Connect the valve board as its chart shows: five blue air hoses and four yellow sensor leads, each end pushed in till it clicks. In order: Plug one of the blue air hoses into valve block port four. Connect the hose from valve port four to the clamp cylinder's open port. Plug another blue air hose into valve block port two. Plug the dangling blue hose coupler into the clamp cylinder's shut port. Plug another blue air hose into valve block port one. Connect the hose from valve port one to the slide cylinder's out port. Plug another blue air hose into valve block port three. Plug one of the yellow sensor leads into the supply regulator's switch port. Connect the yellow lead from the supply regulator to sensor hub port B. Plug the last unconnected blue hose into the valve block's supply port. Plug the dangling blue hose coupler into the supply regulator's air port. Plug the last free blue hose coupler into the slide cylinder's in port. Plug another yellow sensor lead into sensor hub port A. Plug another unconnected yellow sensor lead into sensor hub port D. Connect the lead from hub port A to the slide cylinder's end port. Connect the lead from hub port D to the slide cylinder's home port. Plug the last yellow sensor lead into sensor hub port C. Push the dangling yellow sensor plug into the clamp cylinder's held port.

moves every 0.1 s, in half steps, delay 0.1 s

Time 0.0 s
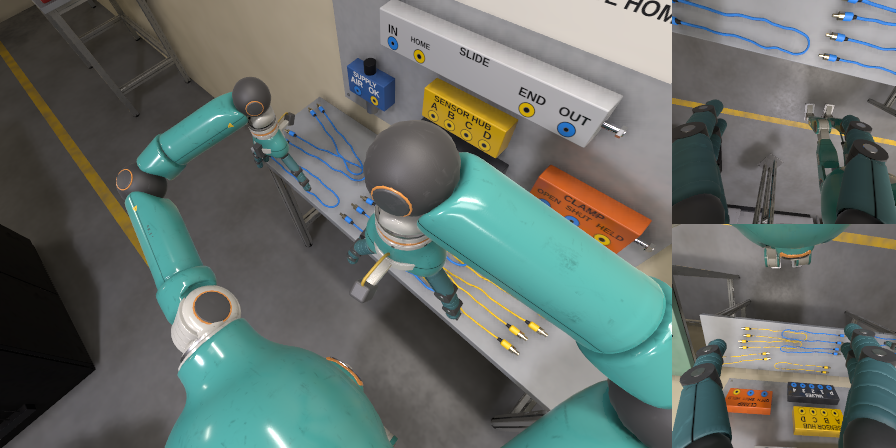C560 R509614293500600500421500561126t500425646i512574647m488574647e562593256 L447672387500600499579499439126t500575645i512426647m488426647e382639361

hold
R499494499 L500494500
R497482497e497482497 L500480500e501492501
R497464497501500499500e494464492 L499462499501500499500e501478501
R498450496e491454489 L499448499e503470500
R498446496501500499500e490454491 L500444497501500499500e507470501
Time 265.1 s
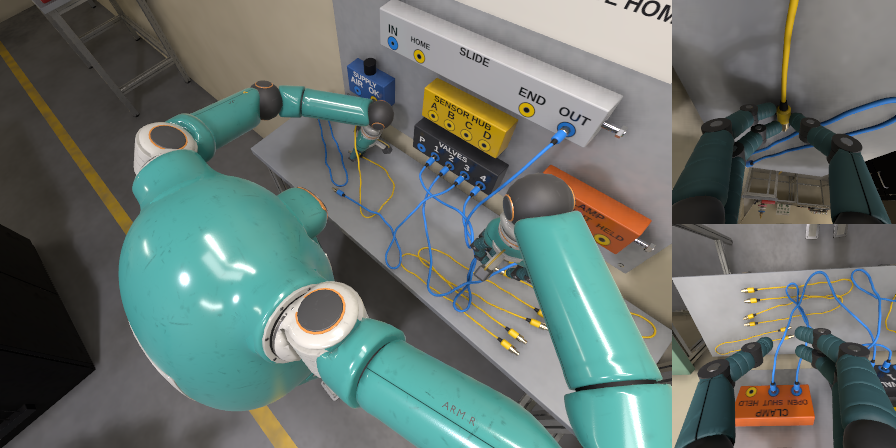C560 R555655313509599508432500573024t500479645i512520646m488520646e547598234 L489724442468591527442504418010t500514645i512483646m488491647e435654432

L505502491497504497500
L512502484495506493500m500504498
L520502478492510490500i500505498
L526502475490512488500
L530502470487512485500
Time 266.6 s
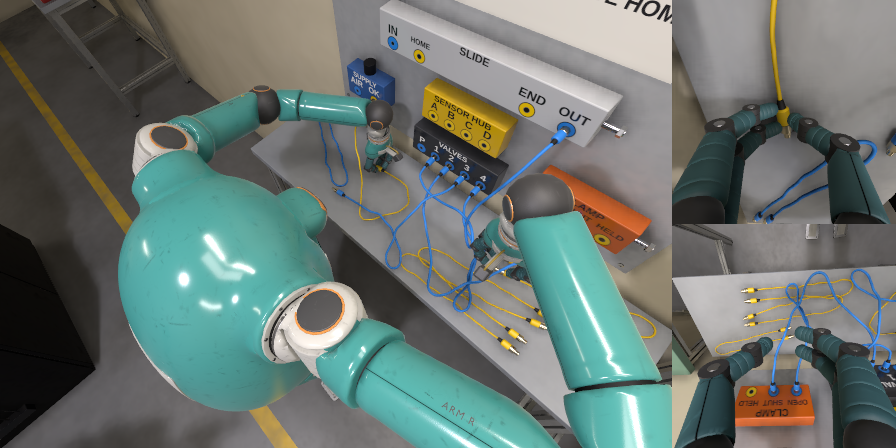C560 R555655313509599508432500573024t500479645i512520646m488520646e547598234 L505724427497600509425503434007t500512645i512485646m488491646e434657432

L503510494
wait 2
Lt500497499i500502499m500501500
Lt500501500i500500501m500501500
Lt500502500i500498500m500498500
Lt500503500i500497500m500497500
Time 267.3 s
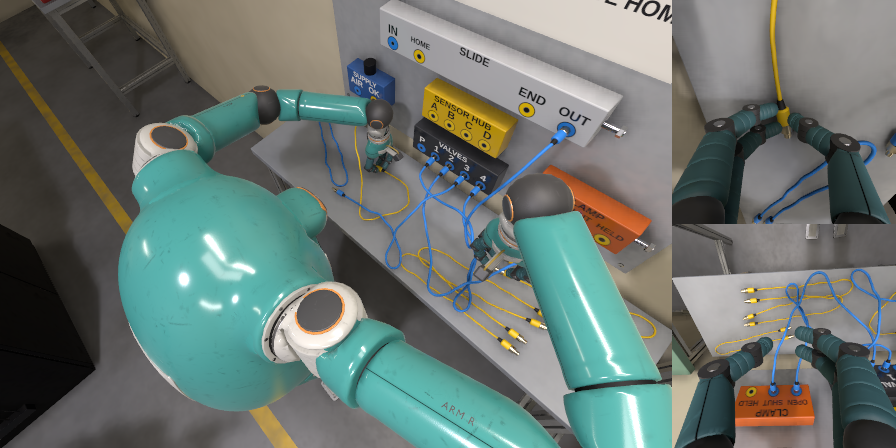C560 R555655313509599508432500573024t500479645i512520646m488520646e547598234 L506724426497600508425503434008t500513645i512485646m488491645e434657432

Lt500503500i500496500m500496501
Lt500506500i500494500m500493500
Lt500507500i500496500m500491500
Lt500507500i500499500
Lt500506500m500497500
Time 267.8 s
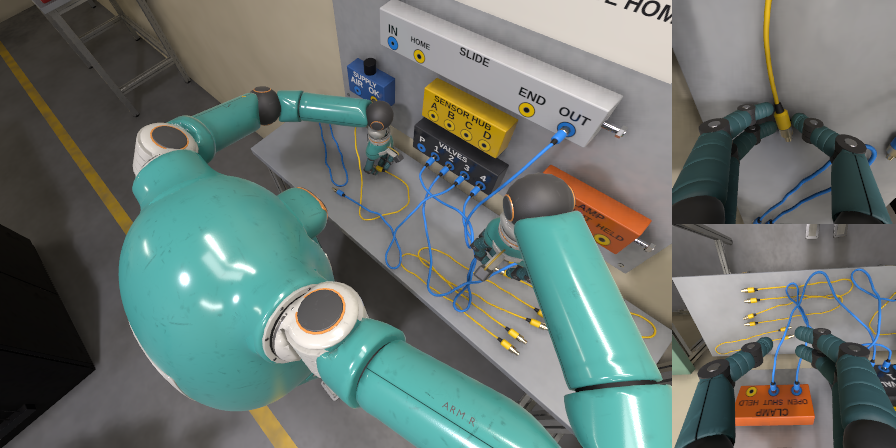C560 R555655313509599508432500573024t500479645i512520646m488520646e547598234 L506725426497600507425503434020t500518645i512480646m488483646e434658432

hold
Lt500503501
L500500500m500500501
Lt500497499i500504499m500503499
Lt500488496i500510497m500509497
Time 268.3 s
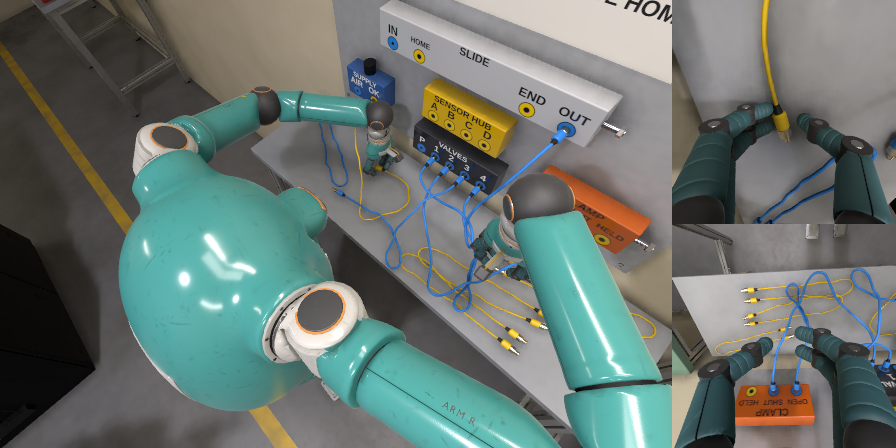C560 R555655313509599508432500573024t500479645i512520646m488520646e547598234 L506725426497600507425502434026t500523645i512480646m488480646e434658432

Lt500481493i500514495m500514495
Lt500485495i500510496m500511497
Lt500508504i500492503m500493503
Lt500511504i500490503m500491503
Lt500513504i500489503m500490503
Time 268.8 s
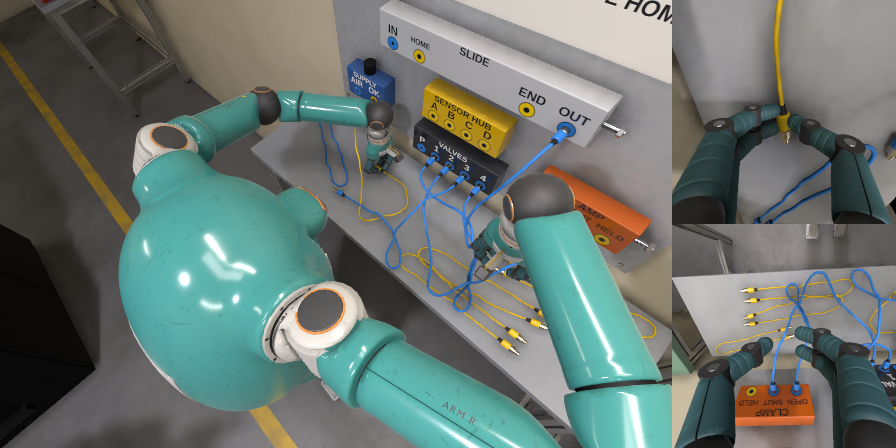C560 R555655313509599508432500573024t500479645i512520646m488520646e547598234 L506725426497600507425503434009t500513642i512487644m488487644e434658432

Lt500505502i500496501m500495501
Lt500501501m500499500
Lt500499500i500502500m500501500
hold
Lm500501500
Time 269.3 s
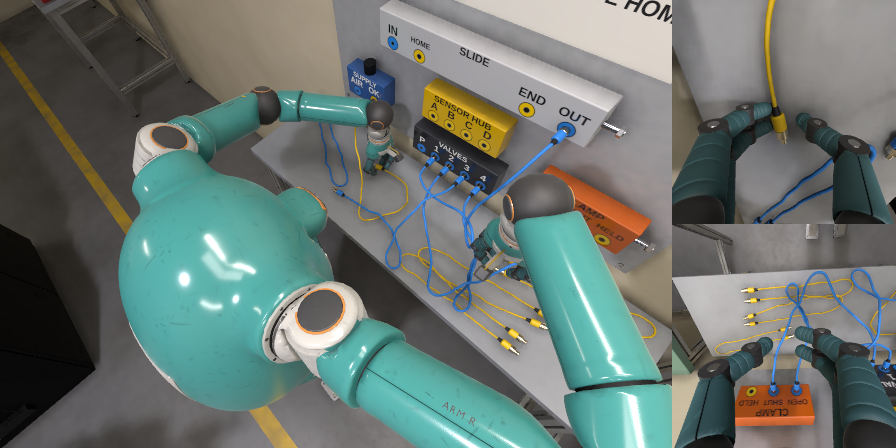C560 R555655313509599508432500573024t500479645i512520646m488520646e547598234 L506725426497600507425502434026t500522646i512479647m488479647e434658432

Lt500499500
hold
hold
hold
L499500501500492500500
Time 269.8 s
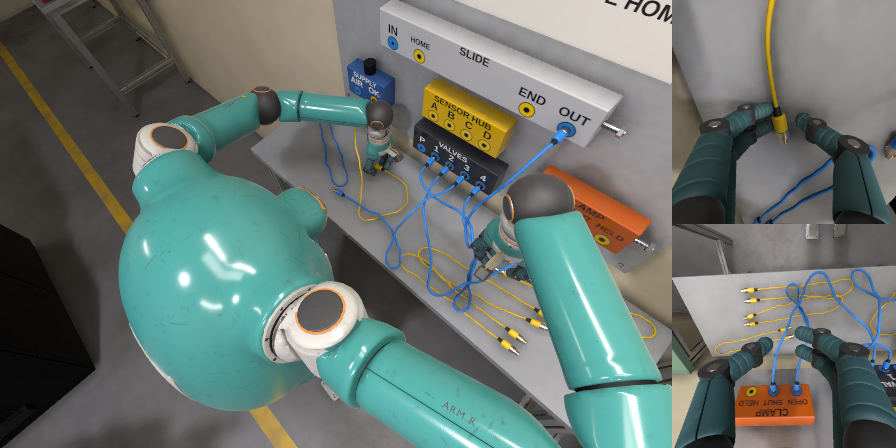C560 R555655313509599508432500573024t500479645i512520646m488520646e547598234 L506725426497600507425502434025t500521646i512480647m488480647e434658432

L496498504500482500500e499494501
L497496506500478500500
L497496506501480499500
L499502501500488500500
L499506501
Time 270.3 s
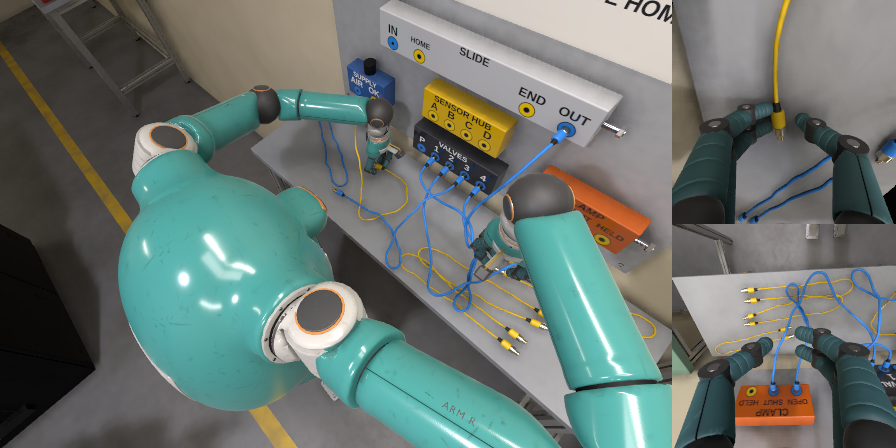C560 R555655313509599508432500573024t500479645i512520646m488520646e547597234 L505725427496600507436503423024t500521646i512480647m488480647e434657432

L500510500
L500512500
L500512500
Lt500496500i500505500m500505500
Lt500495500i500506500m500506500
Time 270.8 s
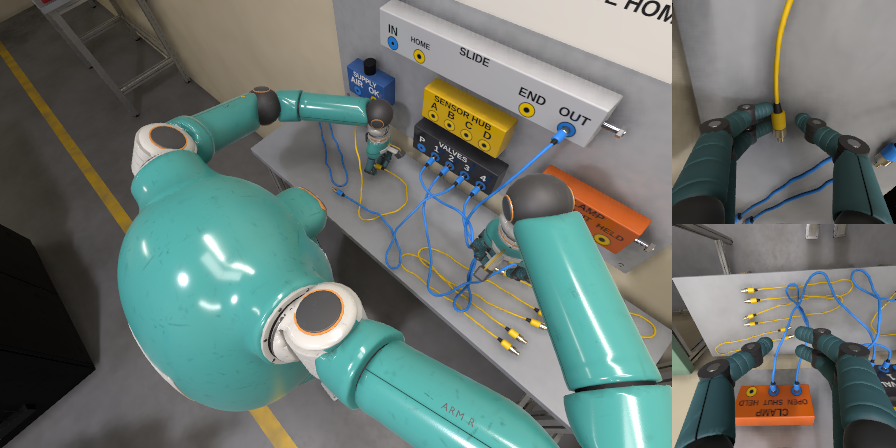C560 R555655313509599508432500573024t500479645i512520646m488520646e547597234 L505725427496600507436502423024t500521645i512480647m488480647e434658431

hold
Lt500495500i500506500m500506500
Lt500495500i500506500m500506500
Li500506500m500506500
Lt500501500i500506499m500501499
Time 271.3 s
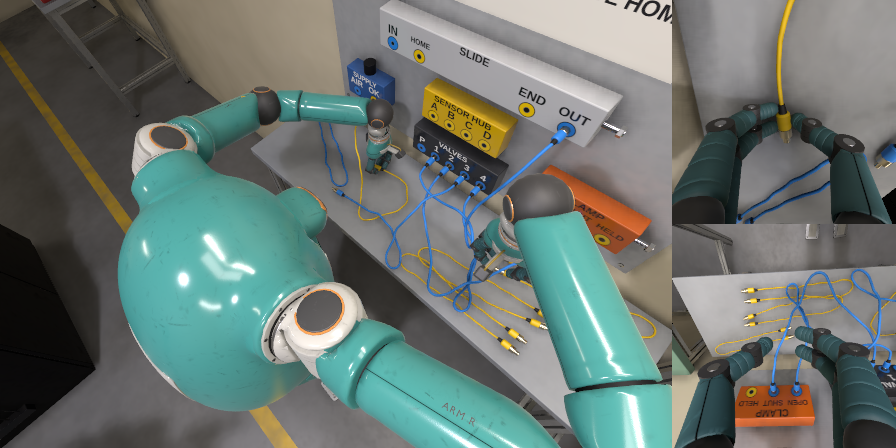C560 R555655313509599508432500573024t500479645i512520646m488520646e547597234 L505725427496600507436503423012t500516645i512486647m488487647e434658431

Lt500496498i500504498m500505498
Lt500488495i500508496m500510495
Lt500481492i500512495m500515494
Lt500481491i500513494m500515493
L497504503t500482492i500514494
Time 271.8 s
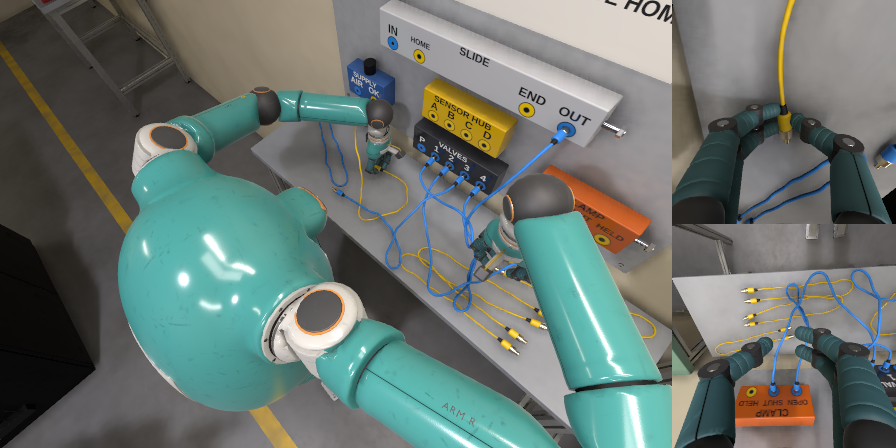C560 R555655313509599508432500573024t500479645i512520646m488520646e547597234 L505725427496600507436503423008t500514645i512488646m488488647e434658431

L497500503
L499492501
L500482500
L500474500
L499472499
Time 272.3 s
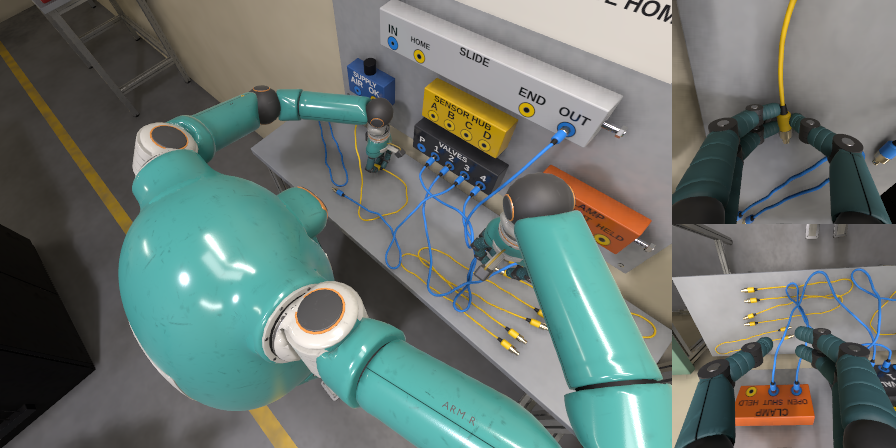C560 R555655313509599508432500573024t500479645i512520646m488520646e547597234 L505724427496600507436503423008t500514644i512489646m488488646e434657432

L500472500
L500474500
L500486500
L500496500
hold
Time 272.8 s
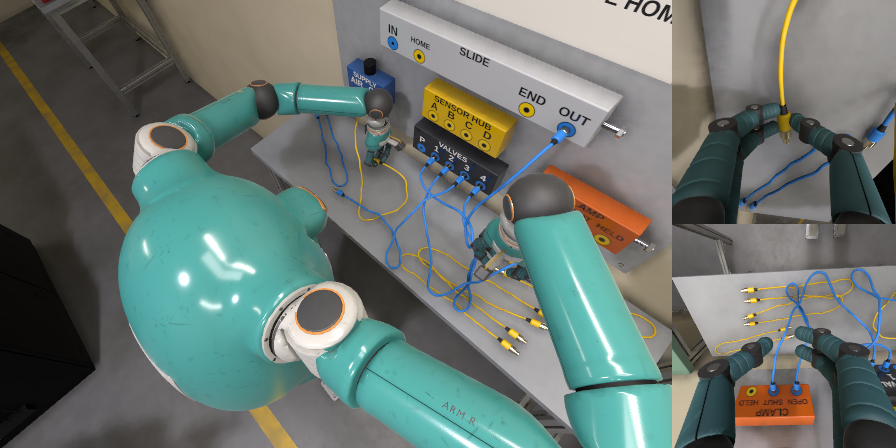C560 R555655313509599508432500573024t500479645i512520646m488520646e547597234 L505717427496600507436503423008t500514644i512489646m488488646e433654433

hold
L501480493500506500500
L501460484500514500500t500480490i500516493m500518492
L501450482500524500500t500479490
L501450482499532501500
L502450483499536501500
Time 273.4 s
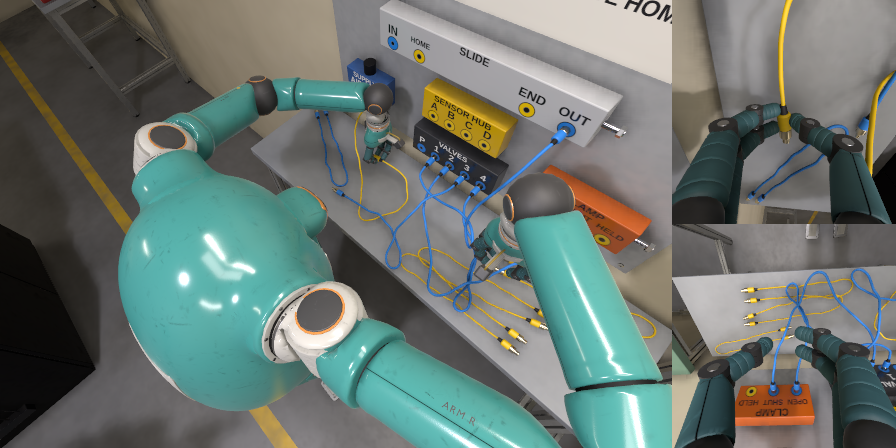C560 R555655313509599508432500573024t500479645i512520646m488520646e547597234 L505708424497600507427503432008t500514644i512489646m488489646e434650435

L503448481499538501500
L505450480499536501500
L508452480500536500500
L508454480500538500500
L508454480499536501500e513468504
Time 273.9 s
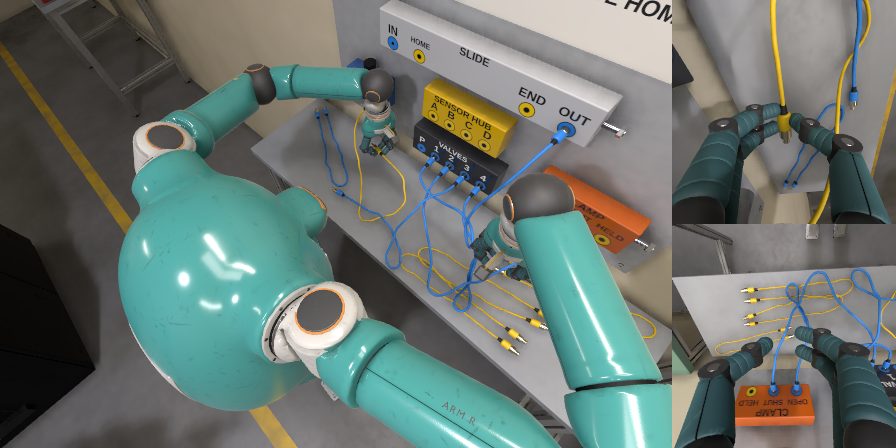C560 R555655313509599508432500573024t500479645i512520646m488520646e547597234 L506695419499600508408502461008t500513644i512489646m488489646e436643436

L510454477499536501500
L510454477500536503500
L513454477500536503500
L514456475499538501500e518460498
L516458474500538500500e518452498
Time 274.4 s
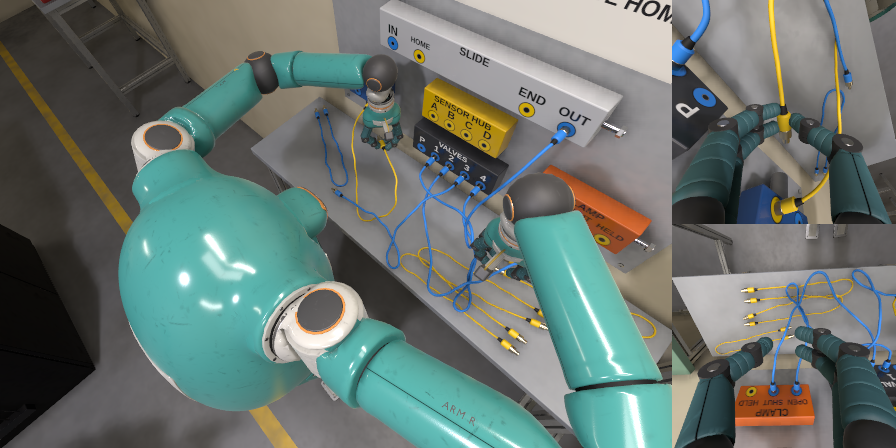C560 R555655313509599508432500573024t500479645i512520646m488520646e547598234 L509682413500600507400501495007t500513644i512489646m488489646e441634436

L517456475500536500500e518458495
L517458475499536501500
L519460474499536501500
L520460472500536500500
L523460472500536500500e523462486
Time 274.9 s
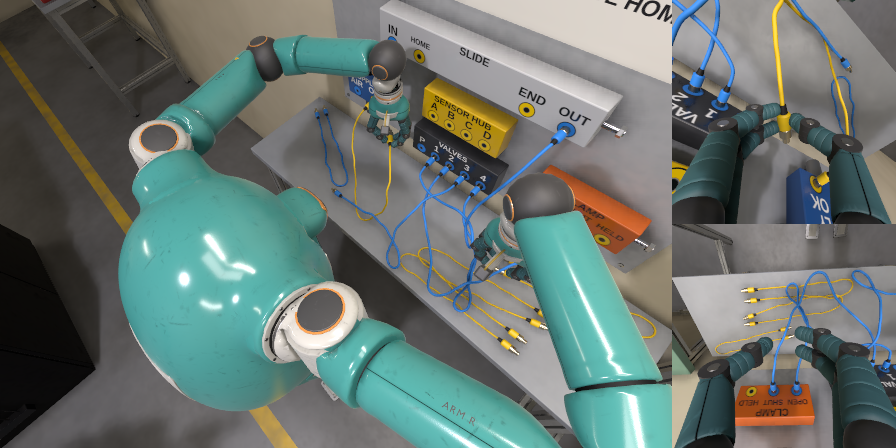C560 R555655313509599508432500573024t500479645i512520646m488520646e547598234 L514671406502600506404500530007t500513644i512489646m488489646e447625433

L523462472501536501500e525454485
L526464472501536501500e526460480
L527468470499536501500
L531470472500536500500
L535476470500538500500
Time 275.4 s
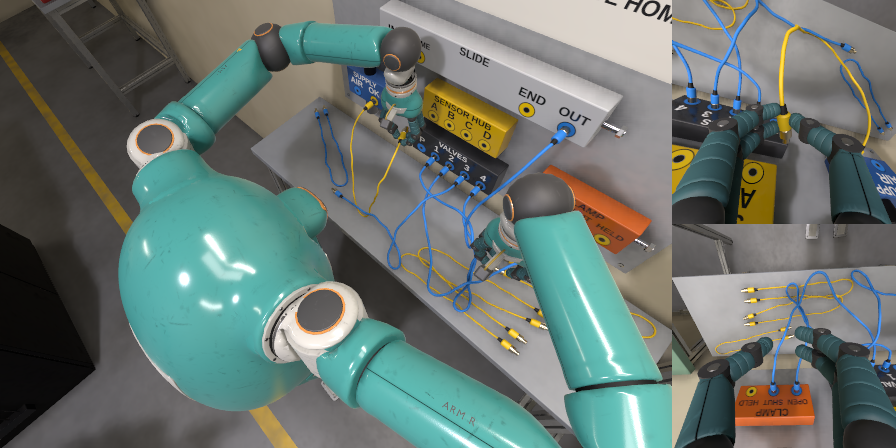C560 R555655313509599508432500573024t500479645i512520646m488520646e547597234 L520662399503600506418500557007t500513644i512489646m488489646e452617429

L541478470500536500500
L550484475500532500500
L559492483500526500500
L551502500501514499500
L533510514501504499500
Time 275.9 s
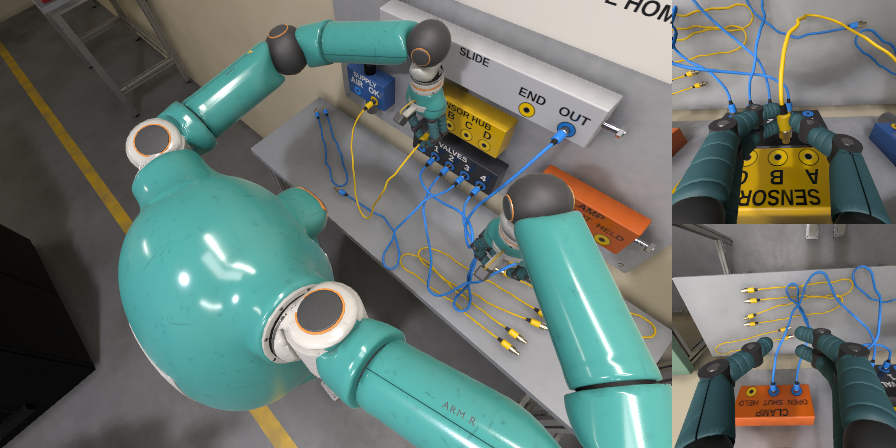C560 R555655313509599508432500573024t500479645i512520646m488520646e547598234 L534657391504600504441499581007t500513644i512489646m488489646e464614417

L516508515
L506504508
hold
hold
hold
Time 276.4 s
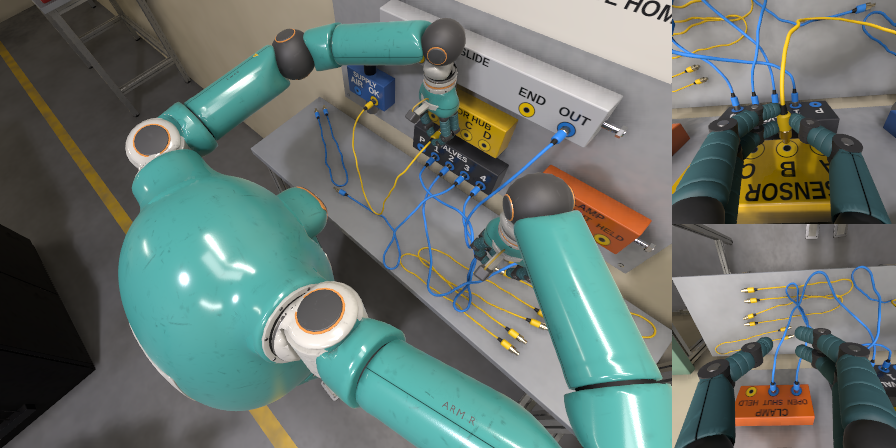C560 R555655313509599508432500573024t500479645i512520646m488520646e547598234 L537658394505600504441499581007t500513644i512489646m488489646e465614416

hold
hold
hold
hold
hold
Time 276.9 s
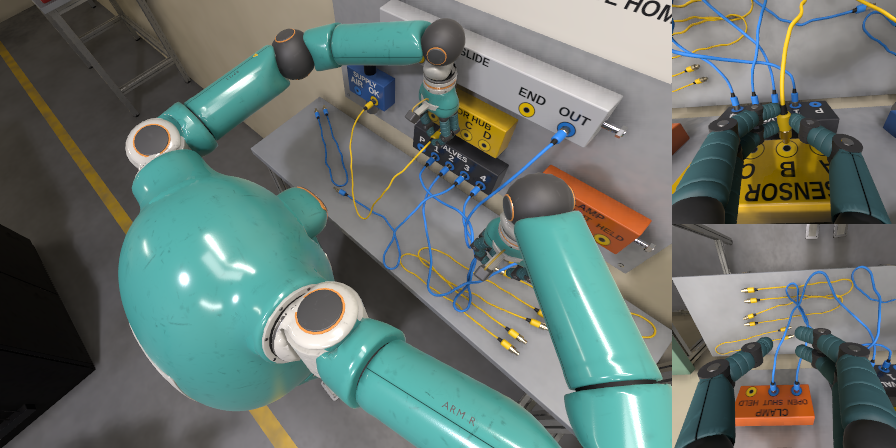C560 R555655313509599508432500573024t500479645i512520646m488520646e547598234 L537658394505600504441499581007t500513644i512489646m488489646e465614416

L506500505500502500500
L510500512501504501500
L512502511
L509504508
L507504507
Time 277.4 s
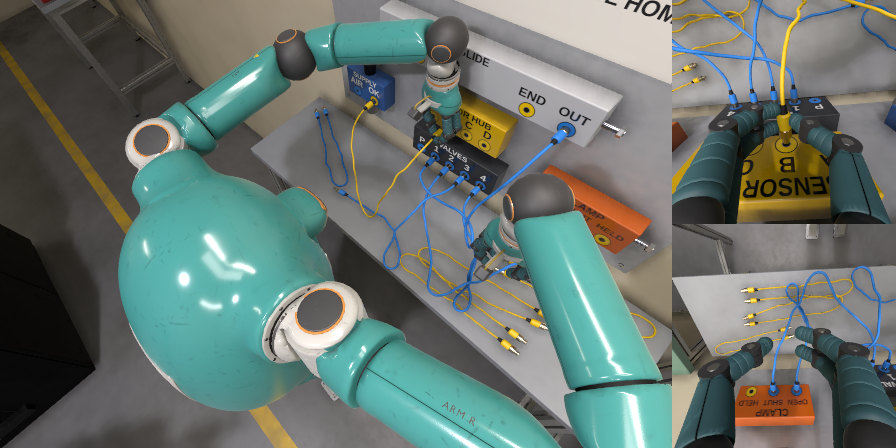C560 R555655313509599508432500573024t500479645i512520646m488520646e547598234 L539659396504600505442498582007t500513644i512489646m488489646e466614415

L509504508
L509502508
L507500507
hold
hold
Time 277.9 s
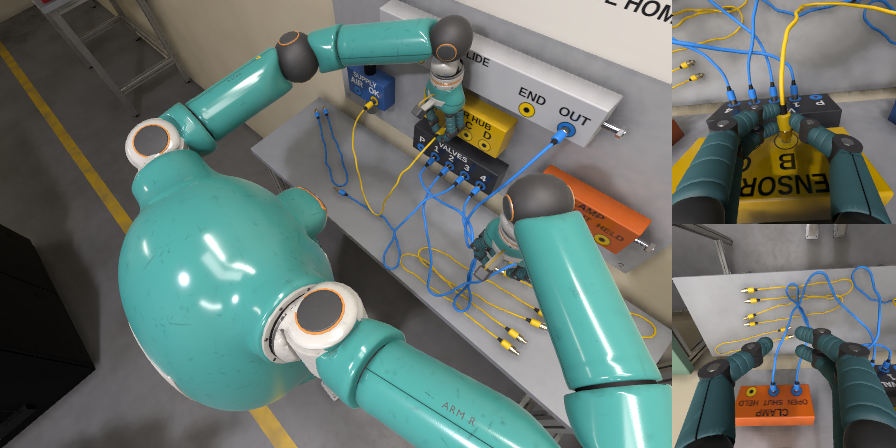C560 R555655313509599508432500573024t500479645i512520646m488520646e547598234 L541659397504600505443498582008t500513644i512489646m488489646e467614414

hold
hold
hold
hold
hold
